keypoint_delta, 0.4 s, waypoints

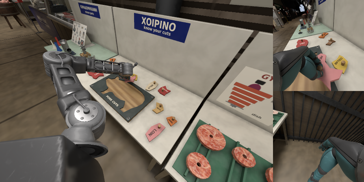R 246 408 -442, 14 98 14, 33 9 -94, 96, tips 15 -12 123, 21 106 124, 4 106 125, -13 107 122. L -75 554 693, 28 91 31, 77 -2 -64, 9, tips 15 -32 124, 23 -56 126, 6 -56 125, -10 -43 56. Base. Head 83 46. Camera 655, 0 72 69, 100 0 0

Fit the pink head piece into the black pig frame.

R500500500 L445509516460501534465501508t502487496i498509497m500505497r500500500 B500500500 E499500
